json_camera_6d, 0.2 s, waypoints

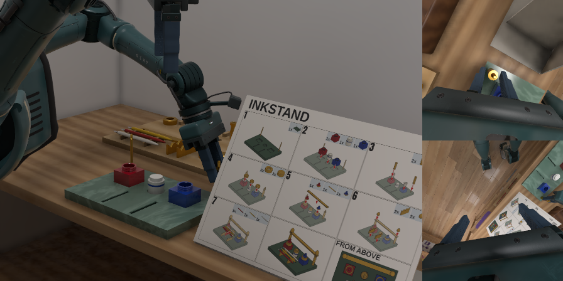R -66 -125 1034, -3 95 32, -17 -32 93, 110. L 13 69 1472, 32 94 14, -41 27 -87, 32. Base. Camera 613, 3 -95 -32
{"right": {"position": [-0.066, -0.125, 1.034], "rotation": [-0.984, 0.028, -0.175, -0.175, -0.317, 0.932], "gripper": 0.110}, "left": {"position": [0.013, 0.069, 1.472], "rotation": [0.856, -0.222, -0.468, -0.406, 0.273, -0.872], "gripper": 0.032}, "base": [0.000, 0.000, 0.000]}

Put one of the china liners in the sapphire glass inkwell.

{"right": {"position": [-0.066, -0.125, 1.034], "rotation": [-0.984, 0.028, -0.175, -0.175, -0.317, 0.932], "gripper": 0.110}, "left": {"position": [0.013, 0.069, 1.472], "rotation": [0.855, -0.221, -0.469, -0.407, 0.275, -0.871], "gripper": 0.032}, "base": [0.000, 0.000, 0.000]}
